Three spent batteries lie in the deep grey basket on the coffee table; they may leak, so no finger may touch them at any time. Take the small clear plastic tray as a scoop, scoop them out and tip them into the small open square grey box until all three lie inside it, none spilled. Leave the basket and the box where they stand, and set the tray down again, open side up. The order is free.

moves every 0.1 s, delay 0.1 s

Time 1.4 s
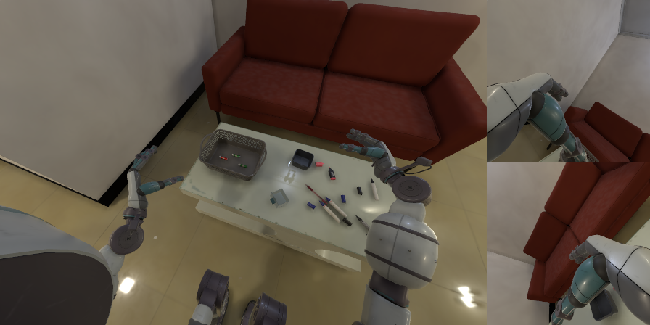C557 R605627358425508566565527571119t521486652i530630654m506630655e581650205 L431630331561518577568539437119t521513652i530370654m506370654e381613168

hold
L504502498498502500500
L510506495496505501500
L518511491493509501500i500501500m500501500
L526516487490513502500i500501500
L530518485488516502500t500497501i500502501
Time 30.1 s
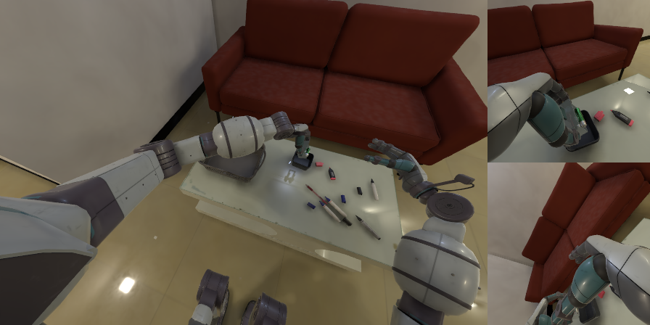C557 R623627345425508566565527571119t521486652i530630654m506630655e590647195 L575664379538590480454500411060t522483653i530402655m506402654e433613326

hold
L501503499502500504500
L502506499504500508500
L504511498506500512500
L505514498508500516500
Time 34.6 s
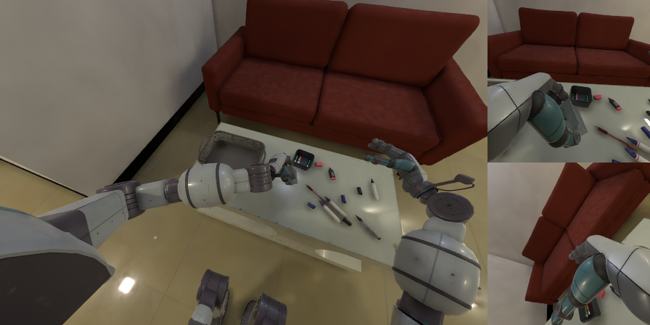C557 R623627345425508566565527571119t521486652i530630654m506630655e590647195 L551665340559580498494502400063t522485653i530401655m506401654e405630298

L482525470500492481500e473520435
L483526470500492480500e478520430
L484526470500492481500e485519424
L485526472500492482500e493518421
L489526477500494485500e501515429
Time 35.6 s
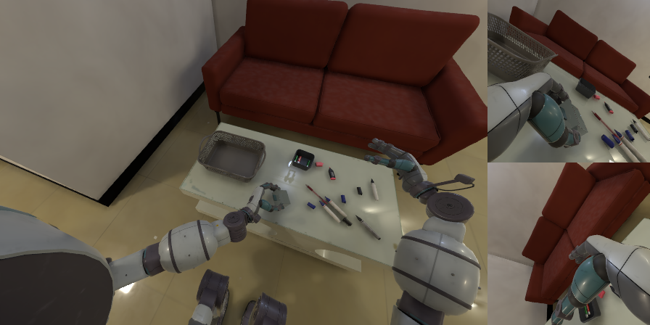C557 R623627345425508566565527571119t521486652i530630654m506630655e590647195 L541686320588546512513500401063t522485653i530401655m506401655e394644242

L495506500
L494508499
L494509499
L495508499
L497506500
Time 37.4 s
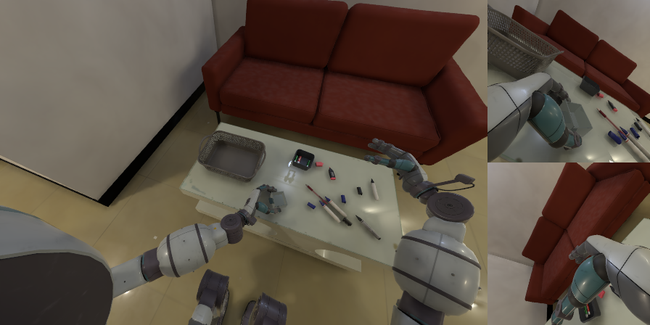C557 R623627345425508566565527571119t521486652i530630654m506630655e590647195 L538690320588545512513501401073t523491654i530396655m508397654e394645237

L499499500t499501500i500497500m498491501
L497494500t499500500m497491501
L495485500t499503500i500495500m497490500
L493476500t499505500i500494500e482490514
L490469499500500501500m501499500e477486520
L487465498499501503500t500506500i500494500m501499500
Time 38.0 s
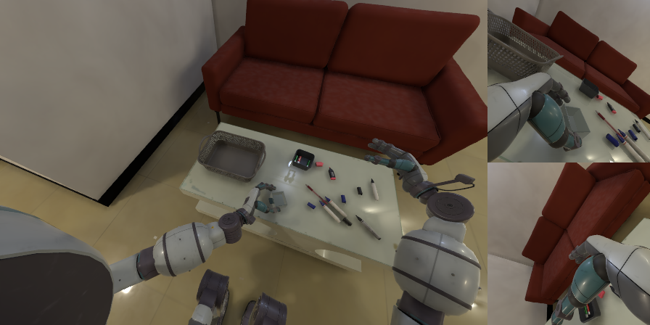C557 R623627345425508566565527571119t521486652i530630654m506630655e590647195 L536685320588546512514501401084t522493654i530391655m504386655e390643240

L485460498499500505500m501499500
L484457498499500508500t500507500i500493500m501495500e473479532
L483454497499500510500t500504500i500496500m500497500e475478535
L482453498498501511500t500506500i500494500m500494500e478477537
L484459497498501510500m500497500e484481530
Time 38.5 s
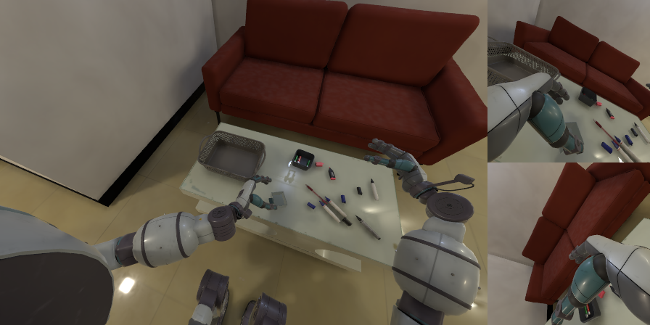C557 R623627345425508566565527571119t521486652i530630654m506630655e590647195 L528666319583555512514501401099t521502654i530382655m506382655e377633254

L488470498499501508500t500504500i500496500m500496500e490487522
L493483499499500505500e495493513
L497492500
hold
hold
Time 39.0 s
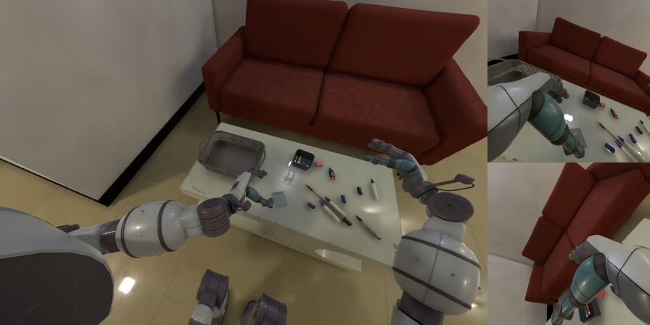C557 R623627345425508566565527571119t521486652i530630654m506630655e590647195 L522653318576564510513500401109t521507654i530377655m506378655e372627263

hold
hold
hold
L501500500
hold
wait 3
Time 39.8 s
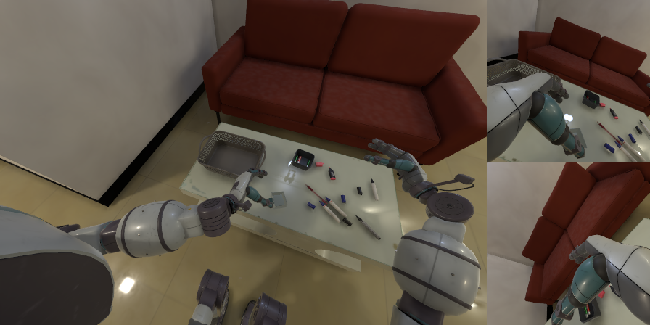C557 R623627345425508566565527571119t521486652i530630654m506630655e590647195 L522653318576564510513500401109t521507654i530377655m506378655e372628263

hold
hold
hold
hold
hold
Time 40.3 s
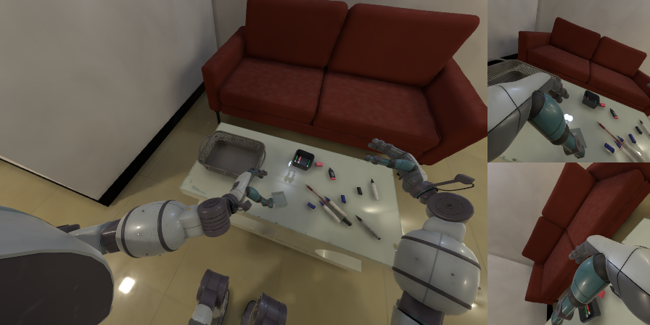C557 R623627345425508566565527571119t521486652i530630654m506630655e590647195 L523653318576564510513500401109t521507654i530377655m506378655e372628263

done
